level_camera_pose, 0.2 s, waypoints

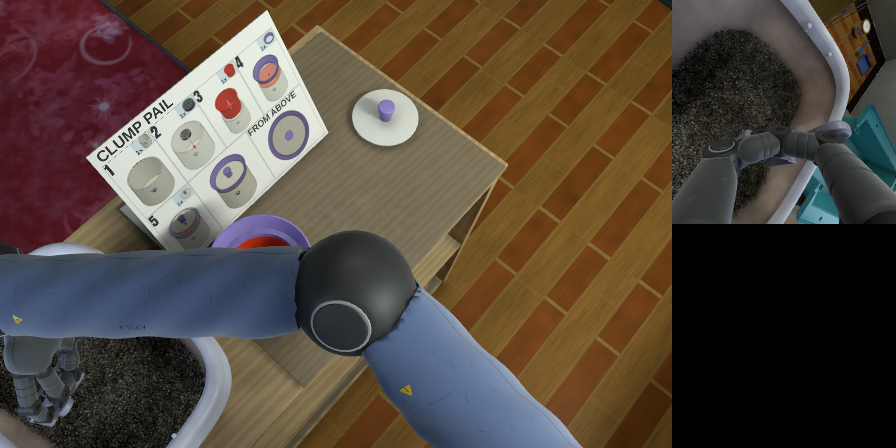R -416 997 152, 8 90 -43, -5 -43 -90, 0, tips 0 -2 164, 15 -26 119, -15 32 178. Base. Camera 1173, 0 92 40, 100 0 0
R396749288508590457495457410000t500500500i500500500m500500500 B500500500

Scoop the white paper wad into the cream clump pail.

R397761289492593465502465406000t500505498m500484495 B500501500
